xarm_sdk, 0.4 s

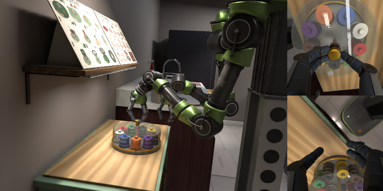R 352 -177 119, 0 0 -100, -79 62 0, 53, tips 0 -36 146, 12 34 146, -12 34 147. L 490 -5 147, 0 0 -100, 97 -25 0, 21, tips 0 19 144, 12 -19 146, -12 -19 146. Base. Camera 294 1088 477, 15 -97 -18, -99 -16 5
right.set_servo_cartesian([351.7, -176.8, 118.9, 179.8, -0.2, -128.2])
right.set_gripper_position(355)
right.move_thumb(0.0, -35.7, 145.7)
right.move_index(11.5, 33.9, 146.3)
right.move_middle(-11.5, 34.3, 146.6)
left.set_servo_cartesian([490.2, -5.2, 147.2, 179.9, 0.0, 75.3])
left.set_gripper_position(141)
left.move_thumb(0.0, 19.2, 144.3)
left.move_index(11.5, -18.7, 145.7)
left.move_middle(-11.5, -18.8, 145.9)
base.move(0.0, 0.0, 0.0)

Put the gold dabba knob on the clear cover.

right.set_servo_cartesian([352.2, -176.9, 118.7, 179.8, -0.3, -128.2])
right.set_gripper_position(352)
right.move_thumb(0.0, -35.7, 145.8)
right.move_index(11.5, 34.1, 146.3)
right.move_middle(-11.5, 34.8, 145.8)
left.set_servo_cartesian([490.7, -4.5, 146.6, 179.8, 0.0, 75.0])
left.set_gripper_position(176)
left.move_thumb(0.0, 22.5, 144.7)
left.move_index(11.5, -21.9, 145.9)
left.move_middle(-11.5, -22.2, 146.2)
base.move(-0.1, 0.1, 0.0)
